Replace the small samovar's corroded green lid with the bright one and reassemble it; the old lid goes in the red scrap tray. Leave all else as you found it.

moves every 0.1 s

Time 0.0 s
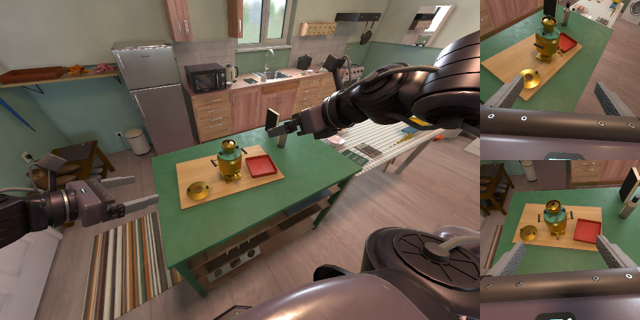C542 R532556345459563566585501553110e621540268 L438583314555550568581490442110e377580204

R500499498 L500499499
B501496498
B504485494
B508471489
R507502504 B511459484
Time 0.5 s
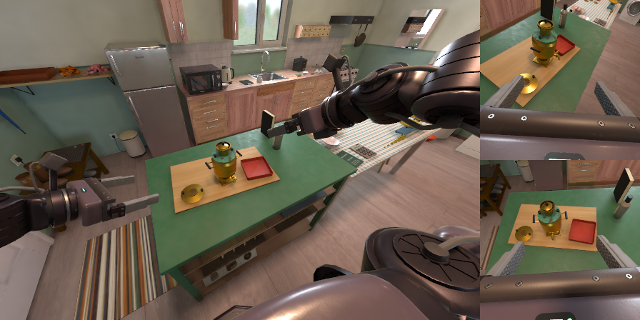C541 R532555345459563566585500553110e624540270 L439583315555549568581490442110e380580207

L508500504 B513452481
B513450480
B512454482
B510463485
B507475490
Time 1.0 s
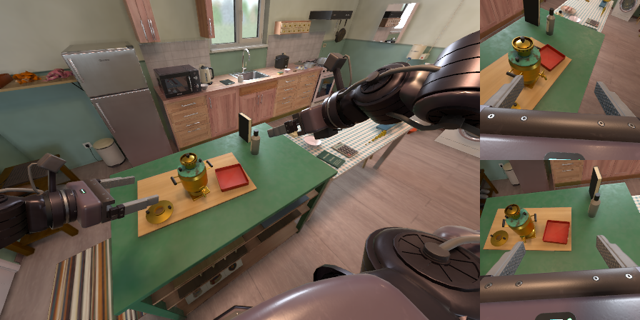C542 R531556344458563565585501553110e618540265 L437583314554550567581490442110e374580200

B503489495
hold
hold
hold
hold
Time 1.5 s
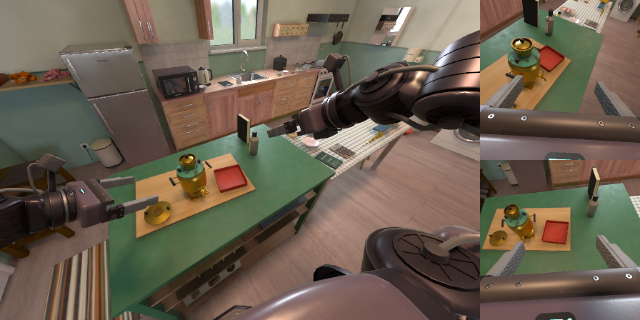C542 R532556345459563566585500553110e622540269 L438583314555549568581490442110e378580204

hold
hold
hold
hold
hold
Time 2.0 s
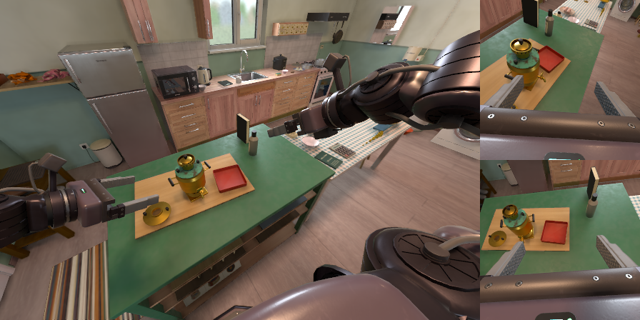C542 R532556345459563566585501553110e621540268 L438583314555550568581490442110e377580204

R497501500499499501485 L500500503499499500460
R495505504497499503500 L501501509497498501460
R490510508495498506500 L503504518495496503460
R484513510492496507500 L504505527493493505500
R476518511490493507500 L505506535490492505460
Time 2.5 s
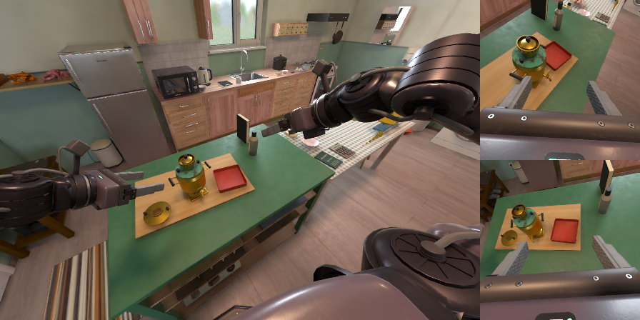C542 R525561349450565557581514557095e621541273 L439585325547558567586489450077e378581218

R469524512488492506500 L505507540489491506460e508479558
R465528511488492503500 L505507541488490507470e508464554
R462531508489491500500 L504506540488489506500e512456551
R463534505491491495500e459541564 L504507540489490506500e517457546
R465536503493491491500e455526554 L504507540490490506500e524457545
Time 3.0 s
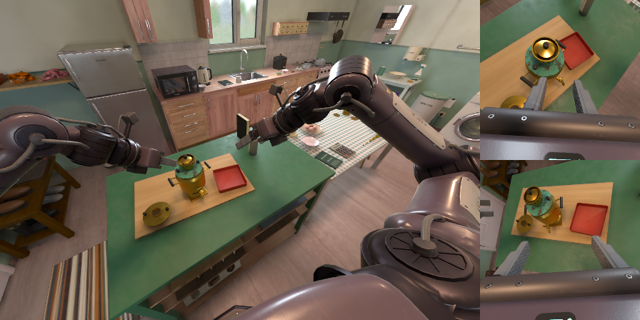C542 R505579354443575532571526565095e607558302 L442590348527577558594490469040e385562246

R470533503495492488500e460509541 L504508541490490506500e535463547
R478531504497494486500e466493531 L504510541489490505500e543466545
R489525505500496486500e475483521 L504513537489490505500e550472543
R497519506501497487500 L503514530489490506500
R501516507502498487500 L503514518490492505500
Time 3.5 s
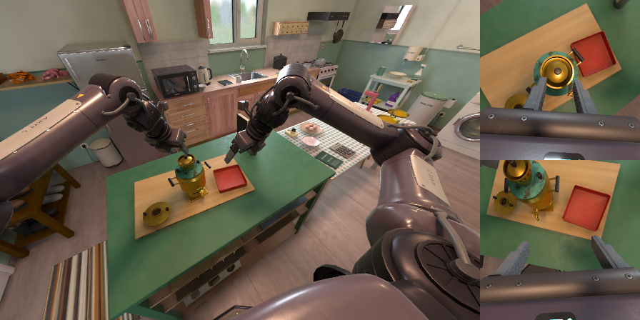C542 R498594358461589525570510571095e591554318 L444597368508590542599497488040e409545269

R503515509503499488500e484478509 L501513509492493504500
R503510507502499491500e489483506 L498510504495495503500
R502506503501500495500e491491504 L499507500497497502500
R500503500
R500500499500500499500
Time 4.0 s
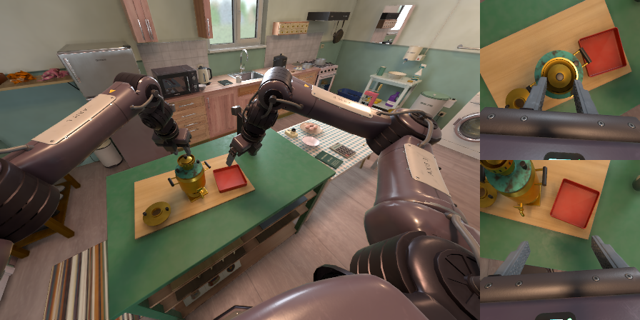C542 R499598362472592527570500572095e586547320 L444601371501593536600500495040e422543275

L500500498
hold
hold
hold
R499499497 L500499496
L500499495
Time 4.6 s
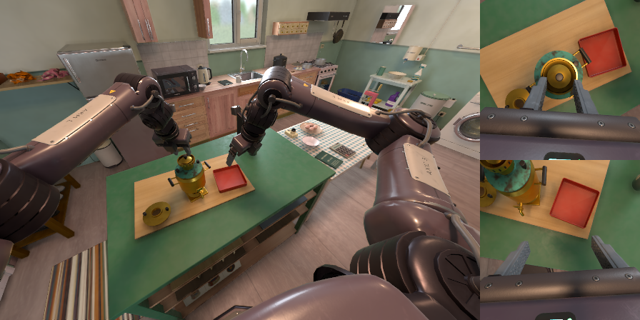C542 R499598362472592527570500572095e586547321 L444601371501593536600500495040e422543275

R499499497
hold
hold
hold
L499504499500500500490
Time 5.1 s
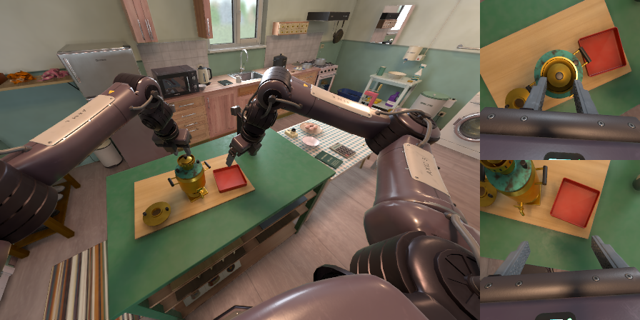C542 R499598361472592527570500572095e586547321 L444601370501593536600500495040e421543275

L499508501
L499512503
L499514504
L499512503501499499500
L500509501
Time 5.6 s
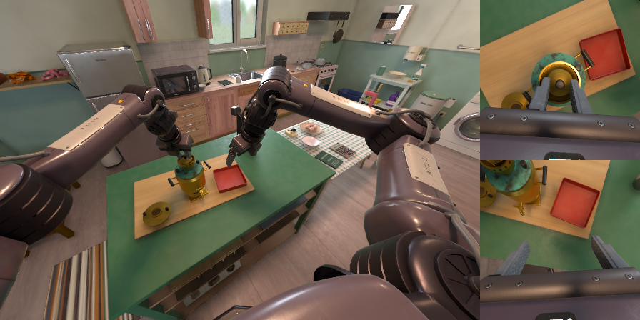C542 R499598361472592527570500572095e586547320 L444608373502593536600500496030e424546276

L499504499
hold
hold
L500499497500500500470
hold
hold
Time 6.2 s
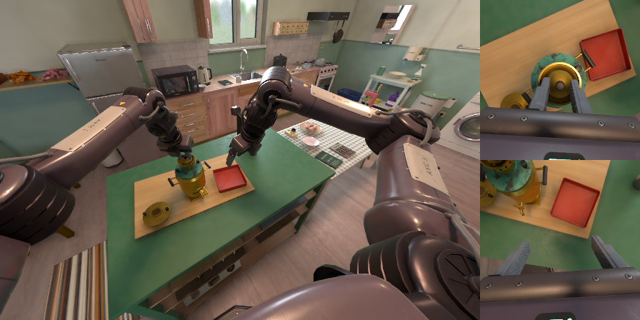C542 R499598361472592527570500572095e586547321 L444609374502593536600499496030e424547277

hold
hold
hold
hold
hold
hold
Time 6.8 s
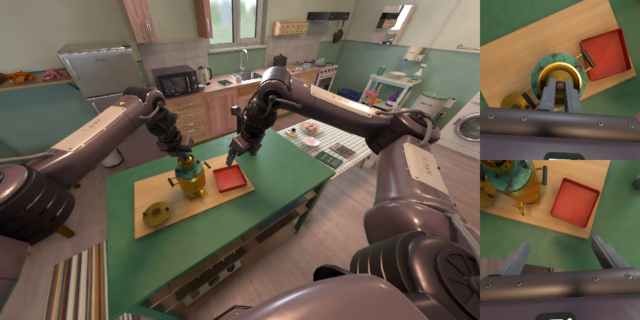C542 R499598361472592527570500572095e586547321 L444609374502593536600499496012e424547277

L500494497
L499488497
L499480495
L499475491
L496478481500499500500
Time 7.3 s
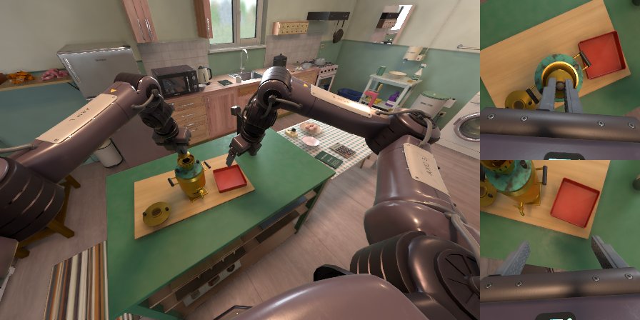C542 R499598361472592527570500572095e586547320 L443600371502593536600500496012e423543276

L493486468e468492486
L490493458500499500500e458492478
R498498498 L489499451500499500500e457490472
R494499499 L490504448e461488469
R488499500e489494506 L491508449499499500500e468485468
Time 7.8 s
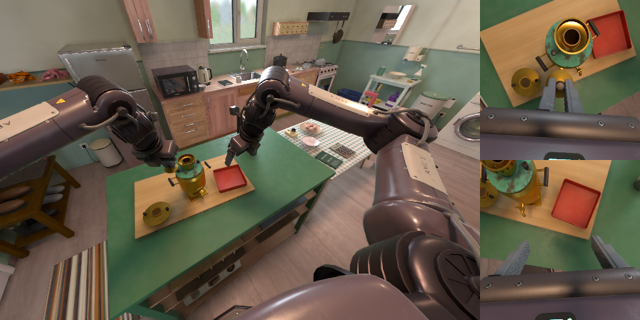C542 R497598361472592527570500572095e585547321 L438598348501593537600500498012e400538262

R477499502e479486509 L491516453499498500500e474485470
R467499504e468481512 L492525458499498499500e478494474
R456500506500500499500e458476513 L493535466499498499500e482508481
R450500507499500499500e451473510 L493543474e486518489
R449500507e448474506 L495547482500499500500e490525495
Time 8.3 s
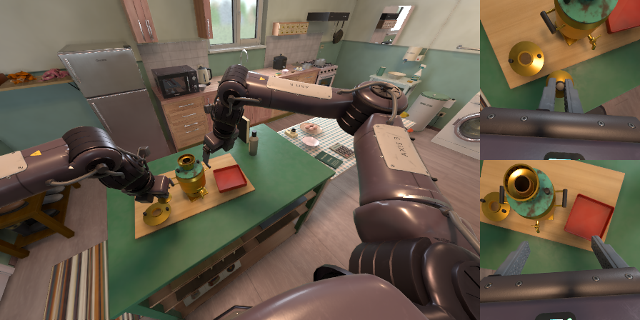C542 R475598365473593525570500572095e567536327 L434617329500593536600500502012e389538249

R450500507e446483504 L498548488500499500500e494529500
R450501507500500500500 L500548492500499500500
R452505507 L500549495500499500500
R460511507500500499500 L500549498501499500500
R469515507 L501547499501499500500
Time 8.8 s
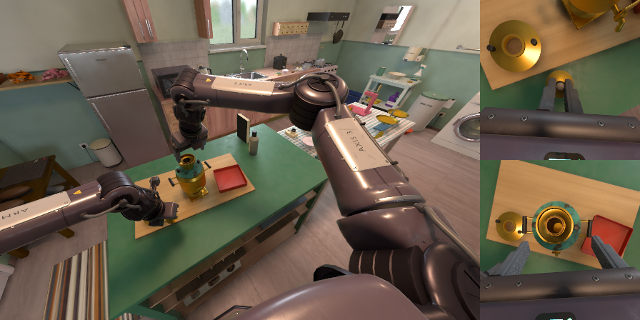C542 R450602370475594525570499572095e539532327 L434645327499593536600499504012e388553250

R481514505500500500500 L501542499500499500500
R493511502 L502535499500499500500
R500505500 L502523499
L501513498
L500505499
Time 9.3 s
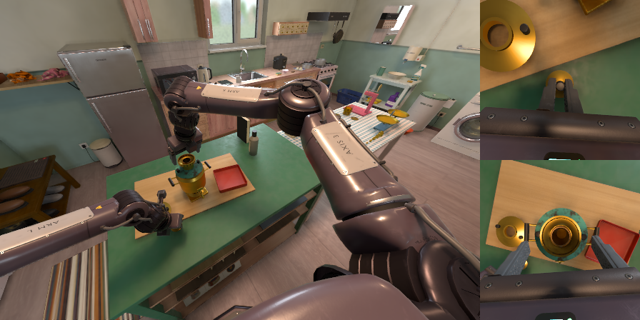C542 R446606371475594525570500572095e532534327 L434660326499593536600500505012e389562251

L500501499
hold
hold
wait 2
R502499499 L502498500
R503499500 L502498500
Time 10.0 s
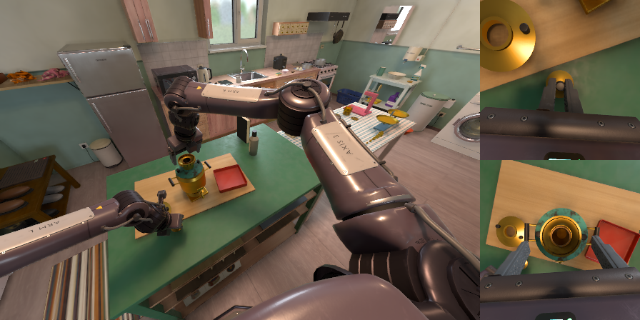C542 R446606371475594525570500572095e532535327 L434660327499593536600499505012e389562252

L502498500
R502499499
hold
L500499499
R500501499500500500493
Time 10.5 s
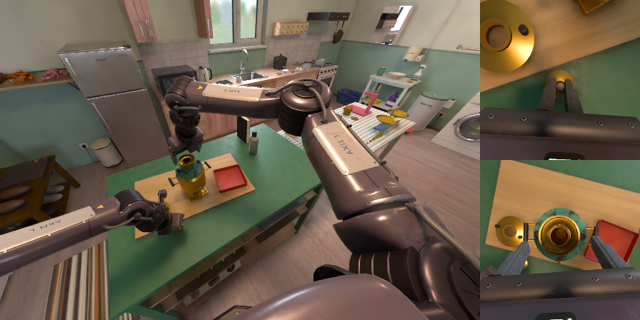C542 R446606372475594525570500572095e533534327 L435659327499593536600499505012e390562252

R499505500
R498510501 L500501499
R497514502 L500506499
R497515502499500500500 L501510499
R498513502 L501509499
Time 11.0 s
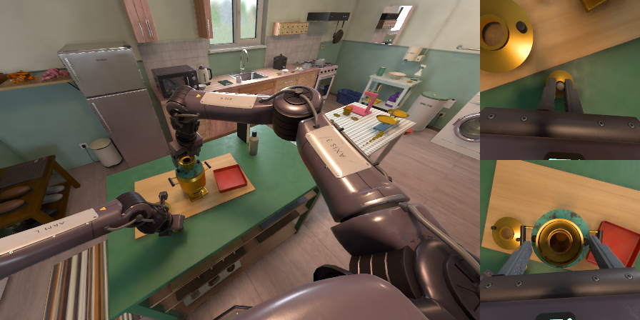C542 R445613373475594524570500572088e530538327 L435663327499593536600499505012e390563252

R498508501 L500507499
hold
hold
R502499498500500500460 L501499499500500500517
R502499499500500500460
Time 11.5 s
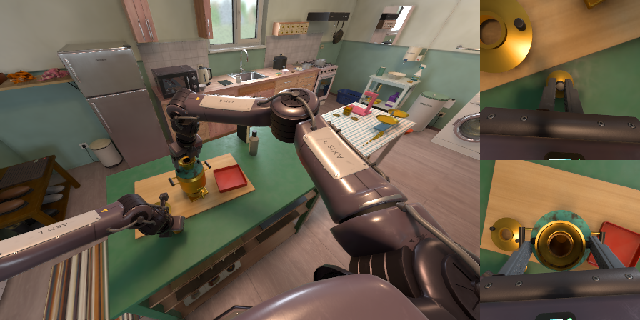C542 R444615374475594524570500572088e529539327 L435664327499593536600499505013e390565252

R501499499500500500460
R501499499500500500460
R501499498500500500490
R501499498501500500490
R501499498501500500490
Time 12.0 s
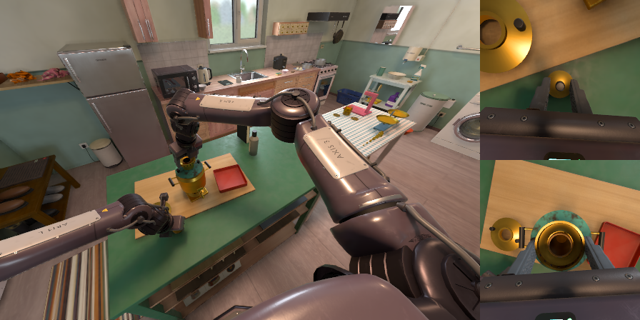C542 R444614373475594524570500572070e529539327 L435664327499593536600499505029e390565252

R501495499 L501495499501501500500
R501489499 L501489499501503500500e499492500
R501480499 L501481499500507500500
R501472498 L501475499500510501511
R505470495500501500500 L499476500500511500500
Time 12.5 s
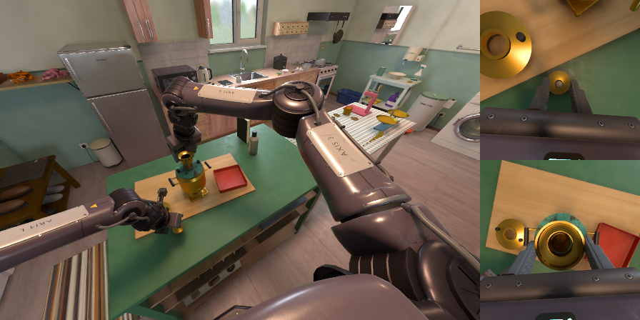C542 R444605373475594524570500572070e529535326 L435656327503593537600500493029e389559251

R511473491 L494481501500511500500
R522482484500501500500 L487485503500513500500
R534491477e536487502 L478488507500515500500
R541499472499501500500e542489501 L468491511500516501500
R543502469499502500500e544496500 L459495513500516501500
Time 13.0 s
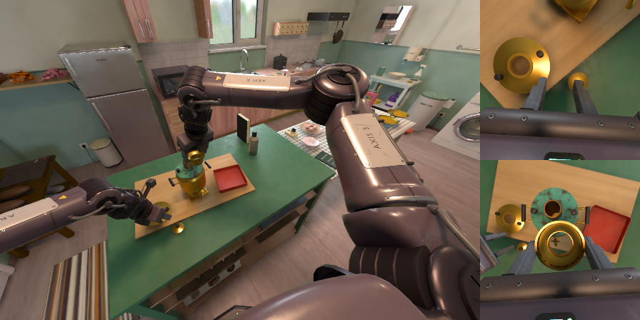C542 R460599362476594525571500570070e546528327 L422649332512593534594500466040e385554246

R543508469 L454498514500516500500
R541514470500501500500 L452501514500516500500
R535524474499502500500 L456504513500516500500
R530535478499502499500 L462507511500516500500
R522544484500502499500 L475508508500514500500
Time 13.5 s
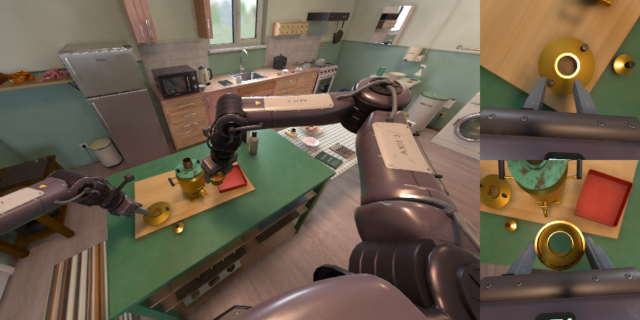C542 R478610349477594525573500568070e567534326 L400651339522593529581500441040e386553249

R515548489 L487508503501511501500
R511550492500501500500 L495507500501507501500
R507550494500501500500 L498505499500505500500
R503551496500501500500
R501551498500501501500 L501500499
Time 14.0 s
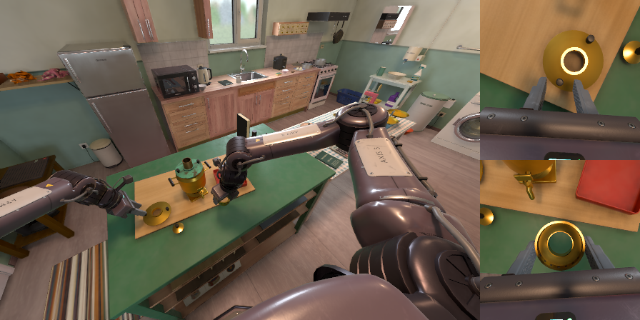C542 R483638346478594526575500566070e568547328 L396654340525593526572500431040e389555252

R501546499500501501500
R501539499500501500500
R501528499
R500517499
R501508498e495502501
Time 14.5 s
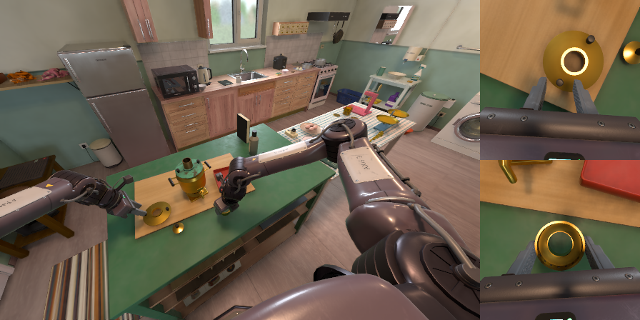C542 R483659345478594526576500565070e565557329 L396654340525593526572500431040e389555252

hold
hold
L501500498
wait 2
R500498500 L500499498
R499498500
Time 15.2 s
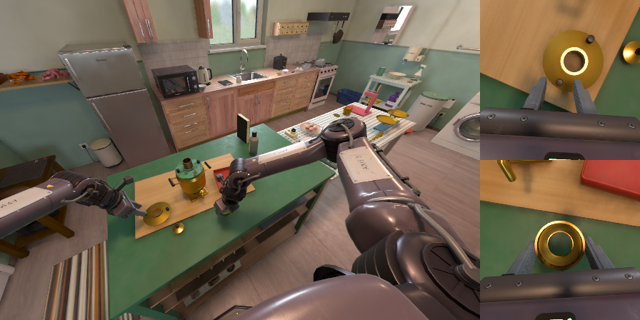C542 R483659346478594526576500565070e565557329 L396655340525593526572500431040e389555252

L500499498
hold
hold
R501505499
R501510499
